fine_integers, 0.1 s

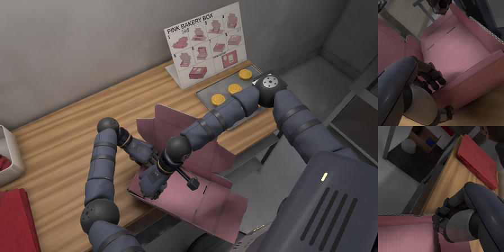R 388 119 938, 1 0 -100, -2 100 0, 0, tips 15 42 123, 21 52 126, 4 49 125, -13 51 122, -28 53 110. L 532 97 858, -10 -7 -99, 84 53 -12, 37, tips 15 -22 124, 21 -74 125, 4 -73 124, -13 -69 121, -27 -73 109. Base. Camera 132 154 1728, 45 -29 -84, -54 -84 0
38771,11886,93824,-309,31355,-8,0,1475,4234,12348,2101,5203,12581,379,4941,12498,-1282,5088,12173,-2789,5303,10955,53239,9742,85781,-14865,-27072,1719,3711,1530,-2153,12435,2109,-7446,12509,431,-7282,12402,-1280,-6925,12132,-2729,-7318,10942,0,0,0

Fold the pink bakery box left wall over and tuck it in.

39119,11921,93676,-309,31421,-37,0,1555,4419,12299,2062,4821,12460,479,4941,12498,-1282,5081,12174,-2779,5373,10952,53419,9651,83862,-14815,-26998,1713,3280,1530,-2853,12335,2108,-7146,12509,431,-7382,12502,-1180,-6925,12132,-2729,-7218,10942,1,0,0
